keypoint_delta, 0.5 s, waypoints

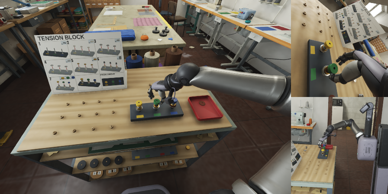R 49 382 343, 0 100 0, -73 0 68, 38, tips 13 14 104, 20 64 105, 5 64 106, -8 34 55. Base. Head -7 47. Camera 472, 0 73 68, 100 0 0

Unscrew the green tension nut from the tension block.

R466500512498499503504499497t500502500i500500500m500500500r500500500 B500500500
